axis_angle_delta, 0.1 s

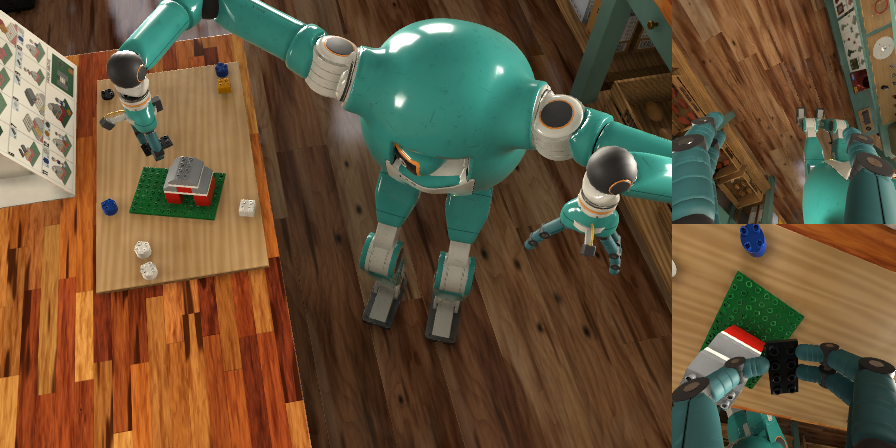R 265 -593 907, -1 -1 -100, -68 -73 1, 25, tips 0 -23 129, 12 19 131, -12 19 131. L 371 296 1032, 1 0 -100, 0 -100 0, 126, tips 0 75 145, 12 -74 147, -12 -74 147. Base. Camera 1152 112 2158, -53 -17 -83, -29 96 -1

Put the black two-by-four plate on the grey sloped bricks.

right position: 1.7 3.5 1.8; rotation: 0.01 0.00 1.00 19.9; gripper: 1.1; thumb: 0.0 0.5 -0.3; index: 0.0 -0.5 -0.2; middle: 0.0 -0.5 -0.3
left position: 0.0 0.0 0.0
base: 0.0 0.0 0.0
